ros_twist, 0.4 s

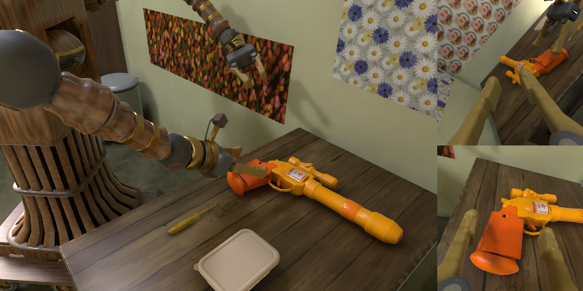R 599 -167 79, 73 50 -46, 57 -82 2, 86. L 616 58 204, 35 -90 -24, -88 -23 -41, 28. Camera 570 -762 521, -6 83 -55, 100 6 -1

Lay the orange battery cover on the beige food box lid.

right_twist: {linear: {x: 0.014, y: 0.011, z: -0.025}, angular: {x: -0.01, y: -0.01, z: 0.00}}
right_gripper: {position: 0.086}
left_twist: {linear: {x: 0.000, y: 0.000, z: 0.000}, angular: {x: 0.00, y: 0.00, z: 0.00}}
left_gripper: {position: 0.028}
